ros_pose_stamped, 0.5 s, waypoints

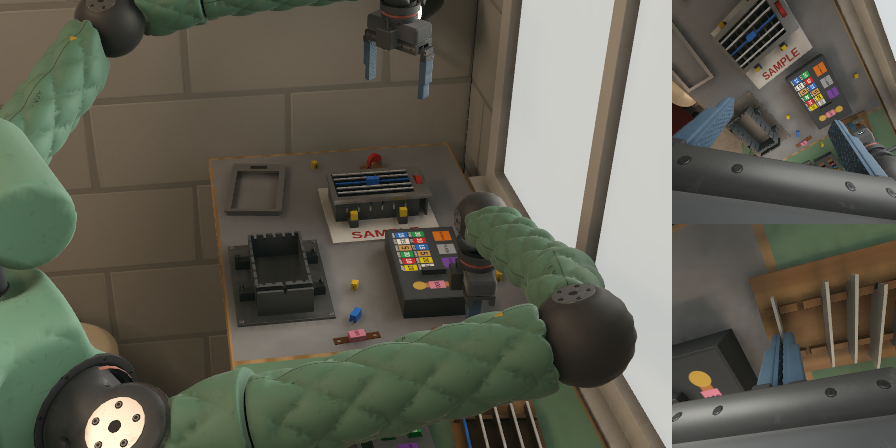R 772 -265 33, 0 0 -100, -72 -70 0, 2. L 916 30 340, 0 0 -100, 0 -100 0, 110. Base. Camera -450 -1016 1127, 64 55 -54, 66 -75 1
right_pose: {position: {x: 0.7719, y: -0.2645, z: 0.0327}, orientation: {x: 0.921, y: -0.389, z: 0.000, w: 0.001}}
right_gripper: {position: 0.0020}
left_pose: {position: {x: 0.9161, y: 0.0301, z: 0.3402}, orientation: {x: -1.000, y: 0.000, z: 0.001, w: 0.001}}
left_gripper: {position: 0.1100}
base: {forward: 0.0000, left: 0.0000, turn_left: 0.000}

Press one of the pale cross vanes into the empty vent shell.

right_pose: {position: {x: 0.7679, y: -0.2445, z: 0.1086}, orientation: {x: 0.921, y: -0.389, z: 0.000, w: 0.001}}
right_gripper: {position: 0.0004}
left_pose: {position: {x: 0.9154, y: 0.0298, z: 0.3408}, orientation: {x: -1.000, y: 0.000, z: 0.001, w: 0.001}}
base: {forward: 0.0001, left: 0.0000, turn_left: 0.000}
